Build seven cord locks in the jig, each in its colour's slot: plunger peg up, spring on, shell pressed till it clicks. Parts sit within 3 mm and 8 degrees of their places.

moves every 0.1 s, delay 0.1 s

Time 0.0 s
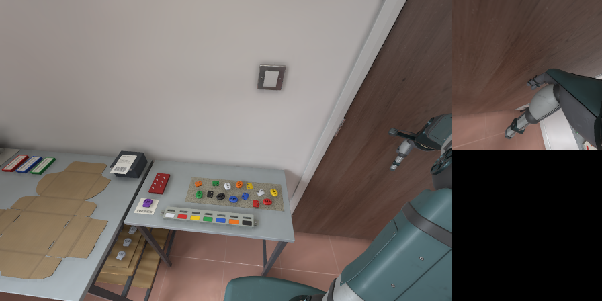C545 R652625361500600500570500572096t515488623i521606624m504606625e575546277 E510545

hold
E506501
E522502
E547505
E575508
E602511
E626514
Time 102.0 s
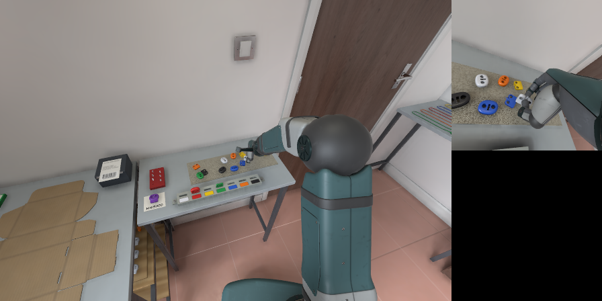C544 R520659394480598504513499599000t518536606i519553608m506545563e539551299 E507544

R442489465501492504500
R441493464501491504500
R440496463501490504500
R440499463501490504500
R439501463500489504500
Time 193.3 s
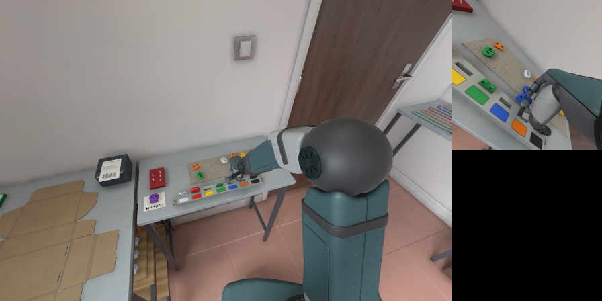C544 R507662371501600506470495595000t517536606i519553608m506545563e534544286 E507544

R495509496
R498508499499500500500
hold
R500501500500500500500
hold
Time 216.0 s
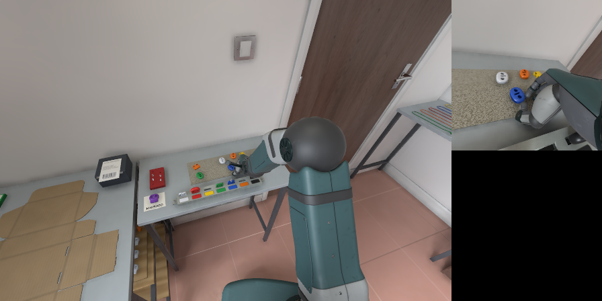C544 R508672389459590514532500595005t518531607i518559608m507544574e533555303 E507544

Rt498487501
Rt498489501
Rt498494500
Ri500501500
Rt498497499
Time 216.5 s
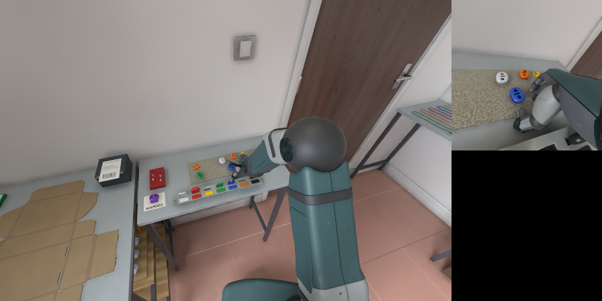C544 R508672389459590514532500595028t516518607i516577607m507544574e533555303 E507544

Rt499498499
Rt500498499
hold
Rt501499499
hold
R500495500
R500486500
R500485498503506506500t501499500
R501491494506513515500t501500500
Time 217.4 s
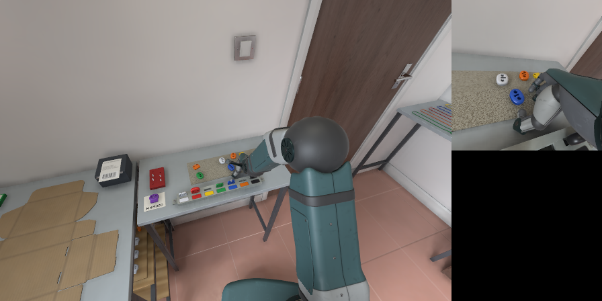C544 R508668389459590515532499595029t516516607i516577607m507544574e534553301 E507544

R500498492509516520500
R500501492511515522500
R500502494509510516500
R500501497504504507500
R500500499
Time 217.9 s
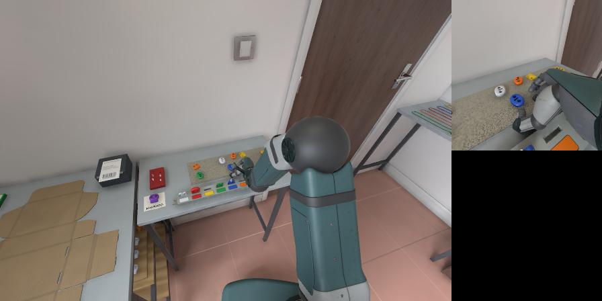C544 R507667387440570538553500585029t517516607i516577607m507544574e534554302 E507544

hold
hold
R497499502494493489500
R493497505487482475500
R492496506486472467500
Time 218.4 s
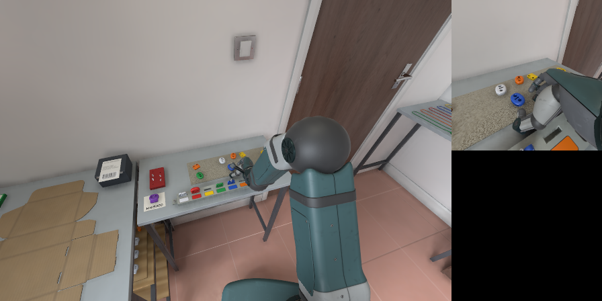C544 R506667387448582525543499590029t517516607i516577607m507544574e534552300 E507544

R492497505489467466500t499500500
R492498504494464467500
R492499503499461469500
R493500503504460470500
R493502504507460472500
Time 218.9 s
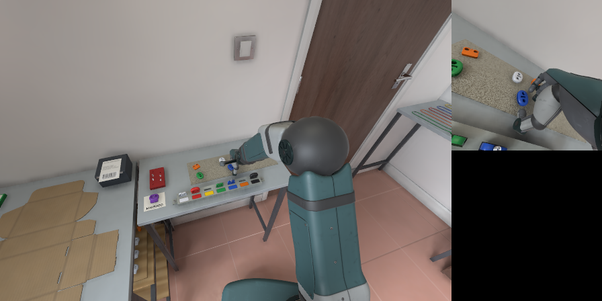C544 R504667389499600501476499597029t516516607i516577607m507544574e531553300 E507544

R494502502506471480500
R497501501503487491500
R499500500
hold
hold
R501503503
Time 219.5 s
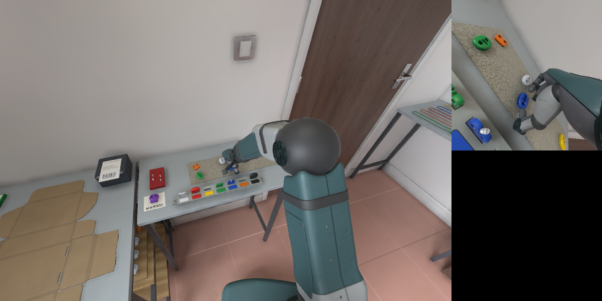C544 R503667390515598508452500588029t516516607i516577607m507544574e530553301 E507544

R503506509500501500500
R503510509
R501512504500501500500
R500509501
hold
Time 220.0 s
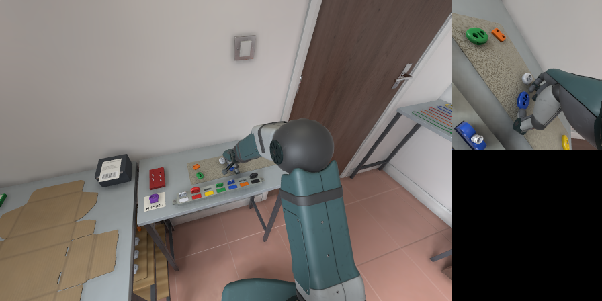C544 R504672392515599508453500588029t516516607i516577607m507544574e529557305 E507544

hold
hold
Rt501505500i501495501
hold
hold
Rt500503500i500495500
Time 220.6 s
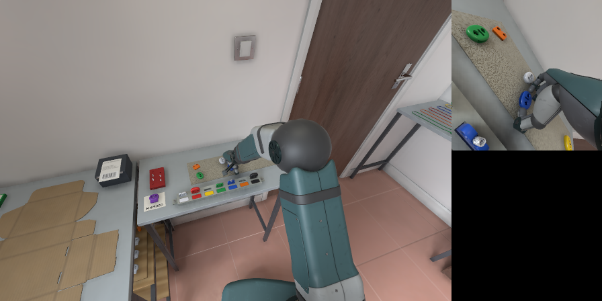C544 R504672392515598508453500588024t516520607i517574608m507544574e529557305 E507544

Rt500498499i500499499
Rt500500499i500497498m500500499
R501501500499504503500t500501499i500498499m500500497
R501500500496515511500
R501500500494526518500t500502500i500498500m500500497
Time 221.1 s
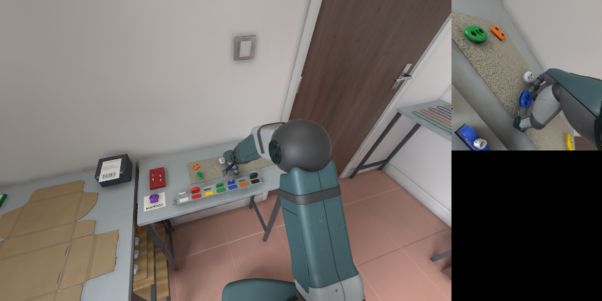C544 R504672392512599506457500590022t516520606i517571607m507544572e529557305 E507544

R501500500494530521500t500502500i500497500m500500497
R501500499496531522500t500502500m500500497
R501500499499530523500i500496499m500500497
R502501499502529524500
R502501499505527525500
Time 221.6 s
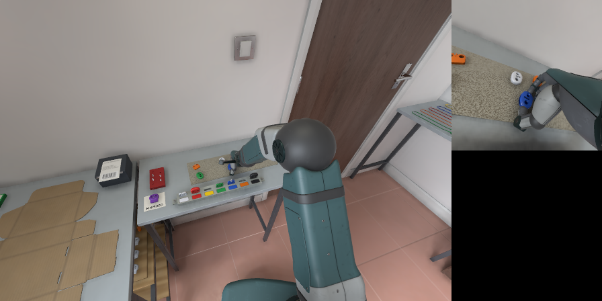C544 R503672392469595505516500599021t516521607i517571608m507544567e531556305 E507544

R501501499508525526500
R500502499510523527500
R501502499511519525500
R501501499507510515500
hold
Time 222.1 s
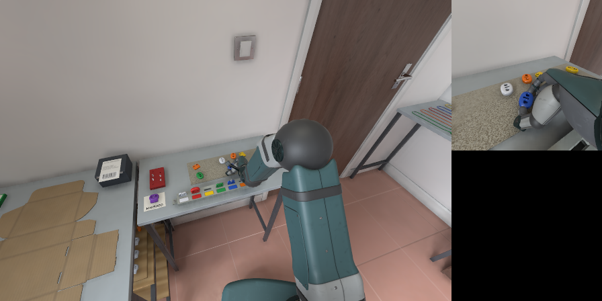C544 R502672393441573533549500587021t517521607i517571608m507544567e531558307 E507544

hold
R500500500500500500500t500502499m500500499
Rt500501500i500499500
R500500500t500499500i500501500m500500501
Rt500497500i500503500m500500501
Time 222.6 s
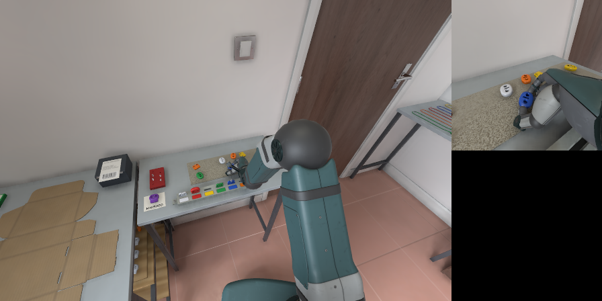C544 R502672393440572534550500587021t517521607i517571608m507544566e531559307 E507544

Rt499495500i500504499
Ri500504500
Ri499504500m500500502
Rm500500504
Rm500500505
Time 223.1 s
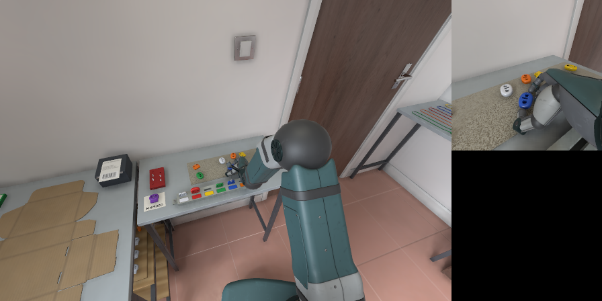C544 R502672393440572534550500587029t516516607i516577608m507544568e531559307 E507544

hold
hold
R500500500501501502500
R500501500502502503500
Rm500500501
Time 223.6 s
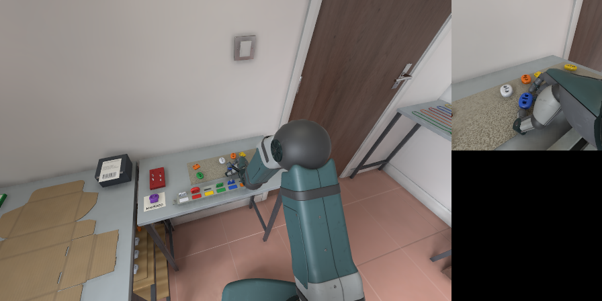C544 R502672393439571536551500586029t516516607i516578607m507544572e531559307 E507544

hold
hold
Rt501505499i501495500m500500501
hold
hold
Rt500503500i500495500
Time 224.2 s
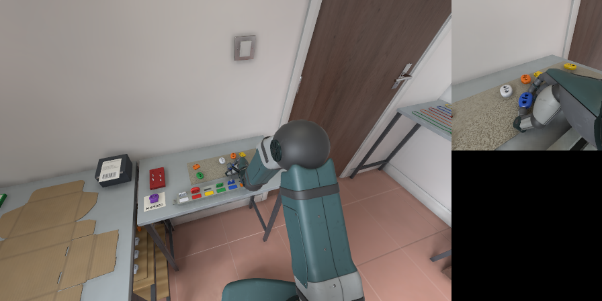C544 R502672393438570537551500586023t517520606i517573607m507544574e531559308 E507544

Ri500495500
Rt500499500i500499500
Rt500501500i500499499m500500498
Rm500500497
R500496500t500503499i500497499
R500488500m500500497
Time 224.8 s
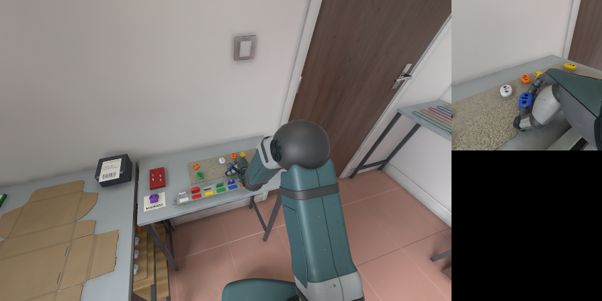C544 R502672393438570537551500586022t517521607i517572607m507544572e531559308 E507544

R501486500497496493500m500500497
R503489499491486479500
R504494499488477469500t500501500
R504497499489472467500
R504498499493469468500
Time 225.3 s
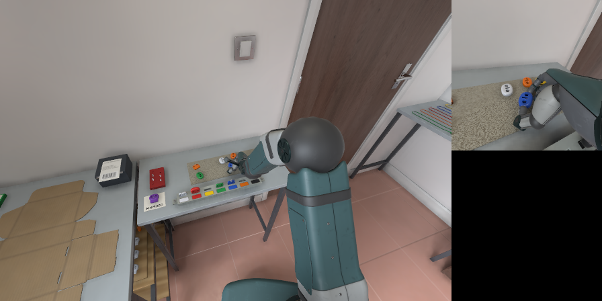C544 R504668392458590515530498595021t517521606i517571607m507544569e532554302 E507544

R503498499498466470500
R502499498502465471500
R502499498506464472500
R503500499510464473500
R503500498514465474500
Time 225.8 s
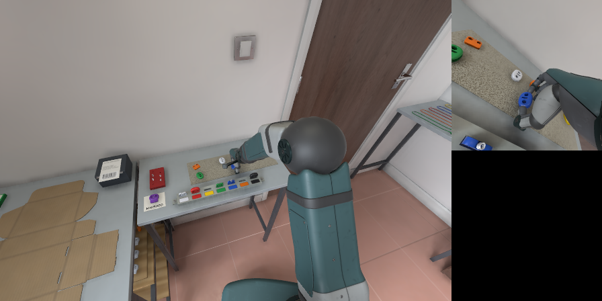C544 R507667390503600504472496596021t517521607i517571607m507544569e532553301 E507544

R503501497518467474500
R503501497523469475500
R503504497523476479500
R503508497519484485500
R502508498512491491500
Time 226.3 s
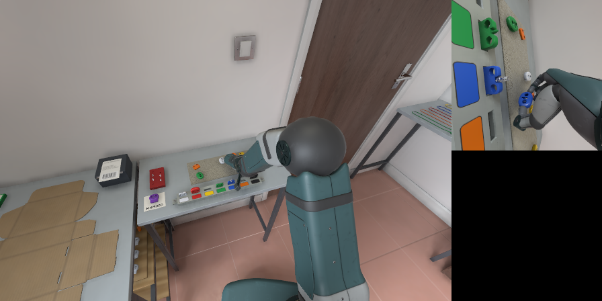C544 R510667391532582548423493564021t517521607i517571607m507544569e531553300 E507544

R501504500506496496500
hold
hold
Ri500498500
Ri500499500
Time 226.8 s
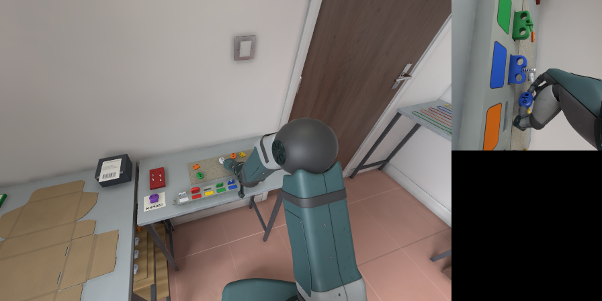C544 R510669391534573559418493556021t517521607i517571607m507544569e530555302 E507544

Rt500499500i500501500
Rt499496500i500503500
Rt499494501i500505500
Rt498494501i499506500m500500503
Rt500497500i499504500m500500504
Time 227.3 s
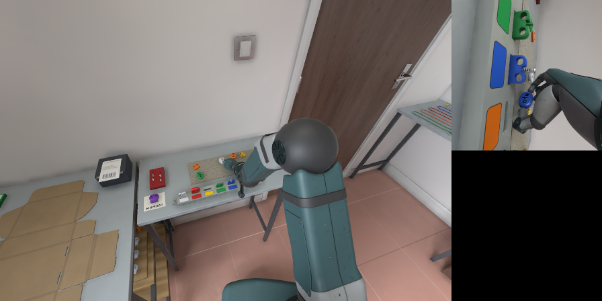C544 R510669391534573559418493556027t516517607i517575608m507544569e530555302 E507544

Rm500500504
R500500500498501501500t501501500m500500503
R501497501488509509500
R501493502477519517500
R501492502474526522500
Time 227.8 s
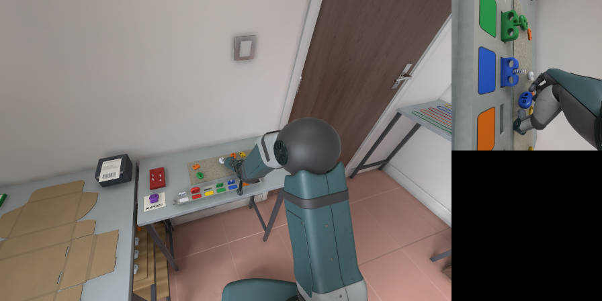C544 R511669391532582547424493564030t516516607i516578608m507544574e530554301 E507544

R500495501477529523500
R501498501482532524500
R502499501486534524500
R502499501490535525500
R501499500493533524500
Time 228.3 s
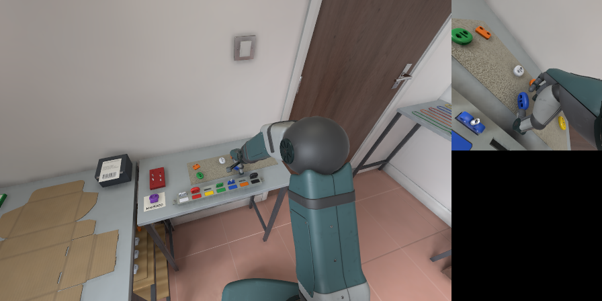C544 R510668390504600503473498596030t516516607i516578608m507544574e533553301 E507544

R501499500497521515500
hold
R500500500500501501500
hold
hold
R501501500501512509500t500503499i501494500
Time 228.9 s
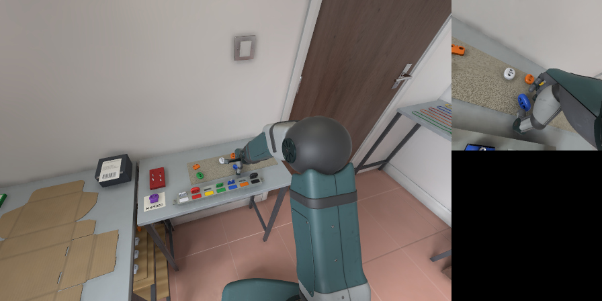C544 R509667390486599500498500600030t516516607i516578608m507544574e534553301 E507544

R502501499502524519500t501511499i501488500
R502502498505528524500t501512499i501488500
R502503498507526525500t500502499i500500499
R502504498510524526500t500501499i500501499m500500497
R502504498512521525500t500503500i500497500m500500501
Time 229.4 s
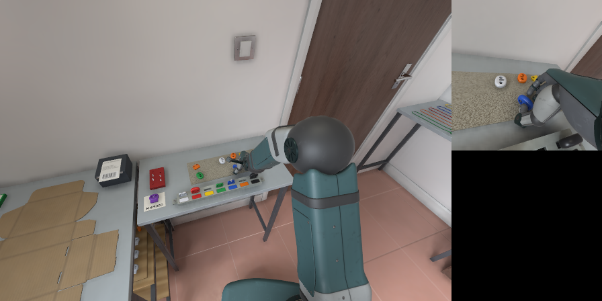C544 R509668390458589516534500594015t517526606i517568608m507544574e534553301 E507544

R501503498508512517500t499496500i500496500m499500500
Rt500499501i500497501m499500502
Rt500501500i500499500
R501500500500500500500t501505499i500498499m500500498
Rt501503500i500499500m500500501
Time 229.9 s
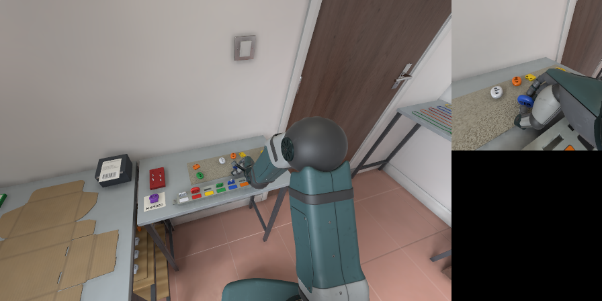C544 R509668390443574534552500586016t517524607i517566608m506544574e534555303 E507544

Rt500501500i500498500m500500499
Rt500502501i500497501m500500502
Rt500504500i500495500m500500501
Ri501495500
Rt501504500i501495500
Rt500503500i500495500
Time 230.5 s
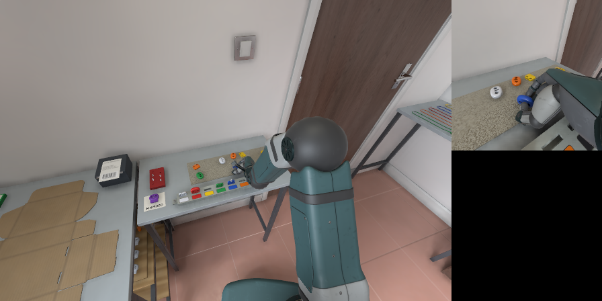C544 R509668390443574535552500586006t517531606i518561608m506543574e534555303 E507544

Ri500495500
Rt500503500i501495500
Rt500499499i500499499
Rt500500499i500499498m500500498
R499500501497496494500m500500497
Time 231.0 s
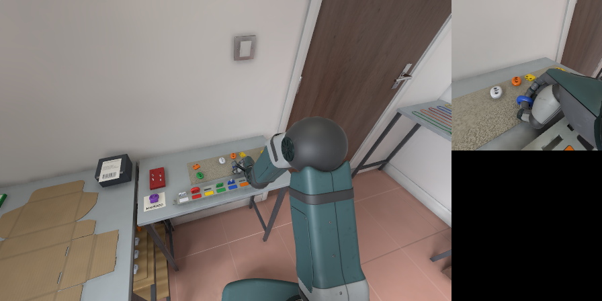C544 R509668390443574535552500586002t517533607i519557609m506543574e534555303 E507544

R499500501491487483500t501503499i501497499
R499499501488478474500m500500497
R500499501490473471500
R500499501493470472500t500501500
R499500501496468473500
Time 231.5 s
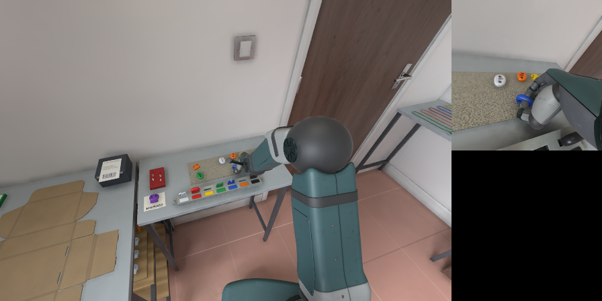C544 R510669390464593510526499596001t518533606i519557608m506543570e534553301 E507544

R499500500500467474500
R499500500503466475500
R499499500506466476500
R498500500509466476500
R498500500509472480500
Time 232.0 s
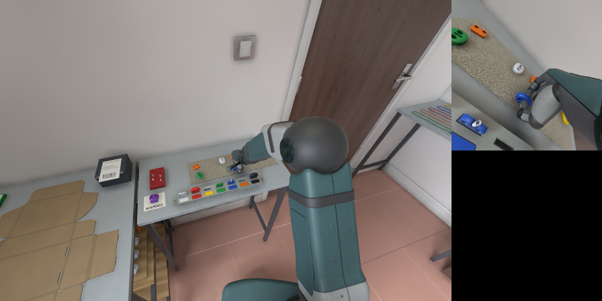C544 R511669390513599507460499592002t518533607i519557608m506543570e532553301 E507544

R499500500505485490500
hold
R500500500500500500500
hold
Rt500503498i500496498m500500499
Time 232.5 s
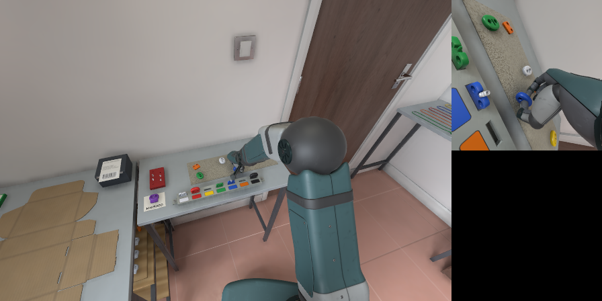C544 R511669390524596516443500582001t518533607i519557608m506543570e532553301 E507544

Rt500505498i500495498m500500497
R501498500
R500494500t500505498i501494498m500500497
R500486497500501501500i501494497m500500497
R498476490498504503500
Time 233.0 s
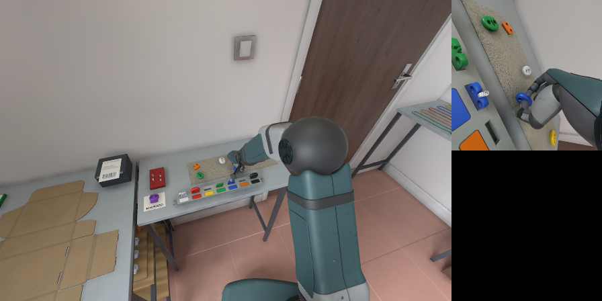C544 R511667390524596516444500583001t518534607i518556609m506543566e532552299 E507544

R496471477496509508500
R492476460493516514500m500501498
R491485454492519516500
R492496461493517514500
R495503475496511509500
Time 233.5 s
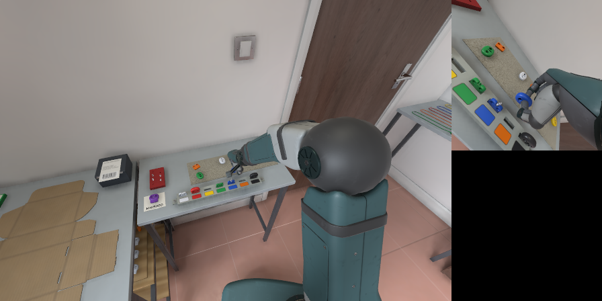C544 R508656375509599505461499592002t518534607i518556608m506544563e534543286 E507544

R497505489498505504500
R499503497
R499502500
hold
R500500500
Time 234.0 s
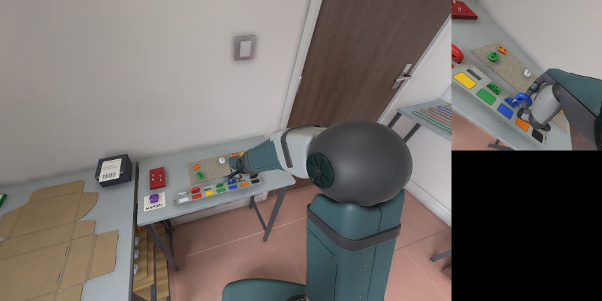C544 R506658368501600501471499596002t518534607i518556608m506544563e535542282 E507544

hold
R499501499502500501500
R495502498505499502500
R494504498506499502500
R497506499
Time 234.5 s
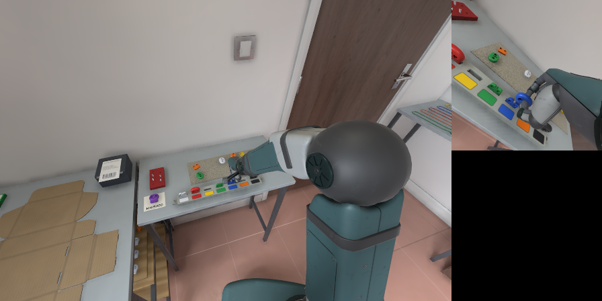C544 R505658368499600505470495595002t518534607i518556608m506544563e534542282 E507544

R499508500
R500508500
R500508499
R500508500
R500508500
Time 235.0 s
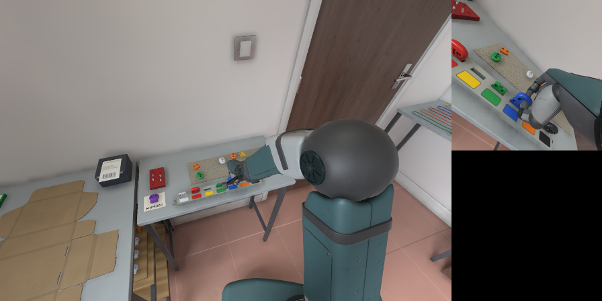C544 R504662368499600507470493595002t518534607i518556608m506544563e533543285 E507544

R500507500
R500507499
R500506500
R500505500
hold
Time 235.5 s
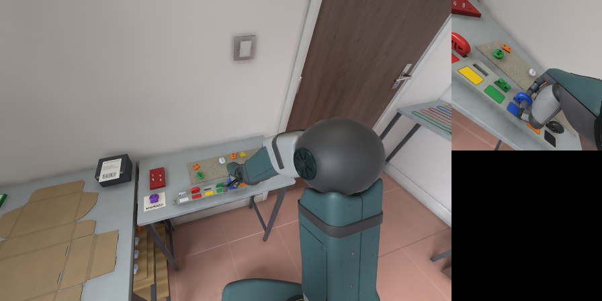C544 R504665368498600507470493595002t518534606i518556608m506544563e533544288 E507544

hold
R500500501
hold
hold
R500501500
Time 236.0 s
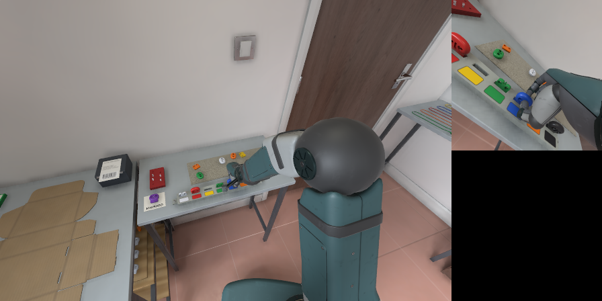C544 R504665368499600507470493595002t518534606i518556608m506544563e533544287 E507544

R500500500
hold
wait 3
R500502500t500502499i501497499
R500504500500501501500t500500499i500499500
Rt500498500i500502500
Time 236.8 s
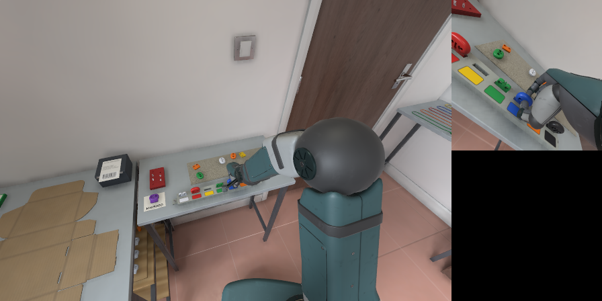C544 R504666368498600507471493595002t518534606i519557608m506544563e532545288 E507544

R500502500t500495500i499504500
R500493500500499499500t500493501i499509500m500499503
R498484500500498499500i499507499m500500506
R487482501500495498500t500499500m500498507
R474487503500491497500t500502500i500501500m500500506
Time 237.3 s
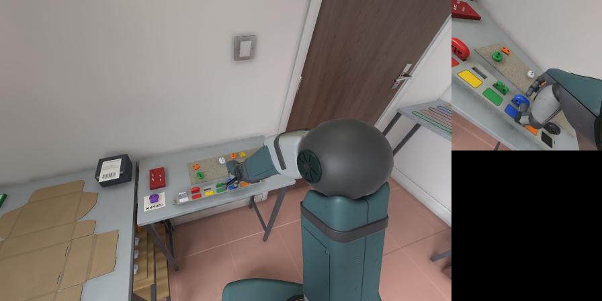C544 R503662368499600507469493595012t518527607i517565608m506544567e533543286 E507544

R458491506501486495500m500500505
R447494506502482494500m500501504
R440496506503480494500i500499500
R438498506503481494500
R437499505503481494500
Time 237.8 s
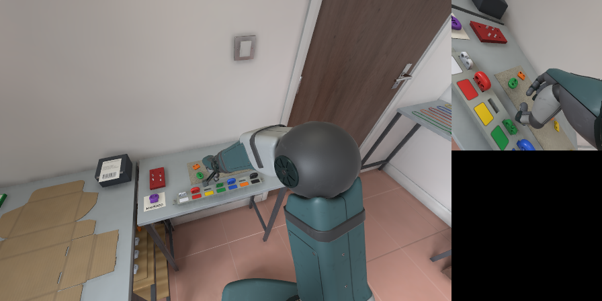C544 R479658371506599511442495581010t518529607i518565608m506544574e526545287 E507544

R437500505503481494500
R437501505504482495500
R437503505504483496500
R438504505505484496500
R438505505505484496500
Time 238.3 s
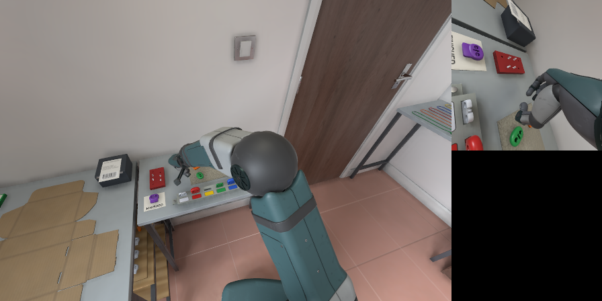C544 R447659375512597520419498558010t518529607i518565608m506544574e512554293 E507544

R439507504505485496500
R441509504505486497500
R451513504505489498500
R464515503504492499500
R481511501
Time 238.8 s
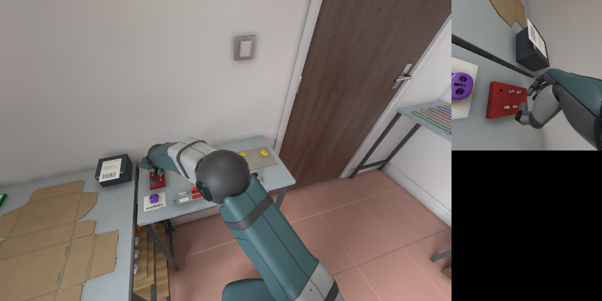C544 R419663378512594531407500537010t518529607i518565608m506544574e496569299 E507544

R493504499501499500500
R499500499
hold
R500501500500500500500t500504500i501496500
R498502501t500502499i501497499
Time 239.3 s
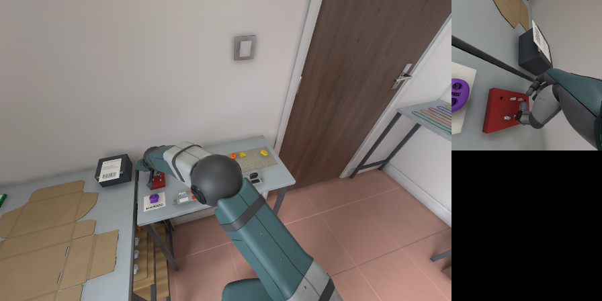C544 R416665378512594532406500535010t518529607i518565608m506544574e493574300 E507544

R497504501t500503500i500497500
R498506501t500501499i500498499
R499506500t500501500i500499500
R500503500t500500499i500498499
Rt500499500i500500501
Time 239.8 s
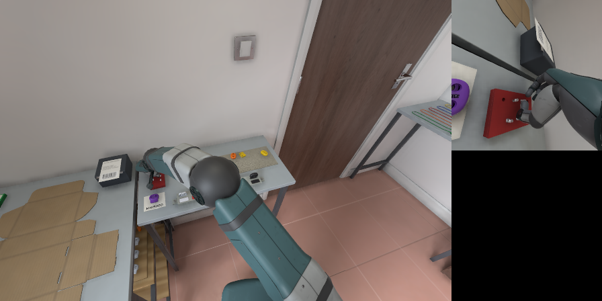C544 R414668378512594532406500534004t518533606i518561607m506544574e492575300 E507544

Rt500500501
hold
Rt500504501i501495500
Rt500505500
Ri501494499
Ri500494499
Ri500495500
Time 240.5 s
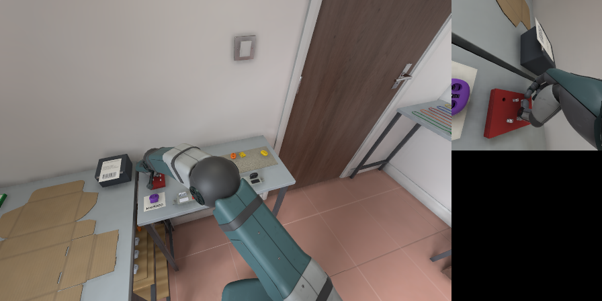C544 R415668378512594532406500534000t518537607i519555608m506544574e492576300 E507544

Rt500502500
Rt500498499i500499499
Rt500501498i500498498m500500498
Rm500500497
R500496500t500503499i500497499m500500497
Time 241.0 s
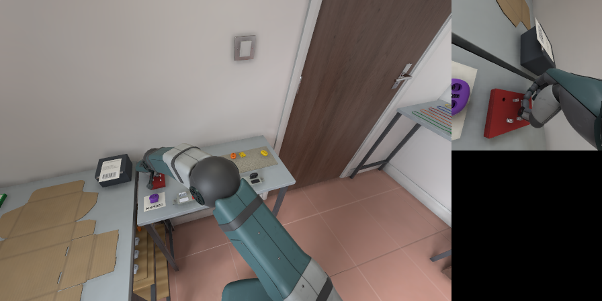C544 R415668378512594532406500534000t518536606i519552608m506544574e492576300 E507544

R501490499m500500497
R506481497m500500497
R514475493501500500500i501497498m500500497
R529473487502500500500m500500497
R543476481502501500500
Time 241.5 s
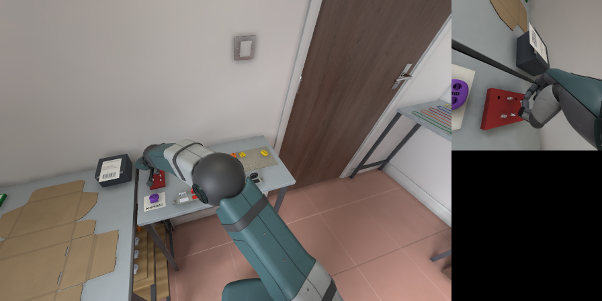C544 R419660376512594533406499534000t518536607i519552608m506544568e498566296 E507544

R551481477503502500500
R555487475503502500500
R556493474503502500500
R557497475503503500500
R555501477502503499500
